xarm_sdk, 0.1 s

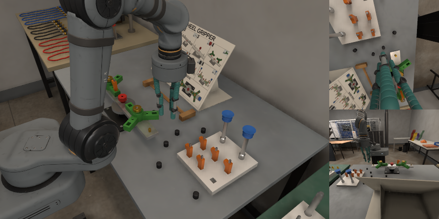R 467 -3 1012, -1 0 -100, -86 -51 1, 32. Base. Camera 108 -519 1523, 43 65 -63, 83 -56 0
arm.set_servo_cartesian([467.3, -3.0, 1012.3, 179.7, 0.4, -59.5])
arm.set_gripper_position(212)
base.move(0.0, 0.0, 0.0)

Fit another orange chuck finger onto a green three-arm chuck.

arm.set_servo_cartesian([490.6, -56.2, 1001.5, 179.8, -0.1, -59.4])
base.move(0.0, 0.1, 0.0)
